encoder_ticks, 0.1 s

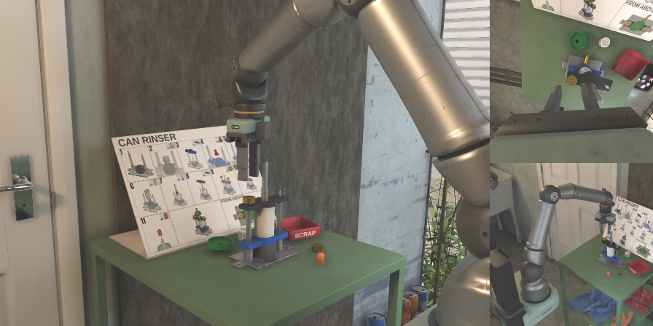R joints -19 28 -29 92 15 64 148, 571 -26 206, 0 0 -100, 30 -95 0, 37. Torso joints 532. Camera -201 701 450, 72 -67 -20, -68 -73 1
1836,2361,1715,3099,2215,2778,3734,37,532

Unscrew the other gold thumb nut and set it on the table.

1813,2389,1685,3128,2251,2732,3879,37,532
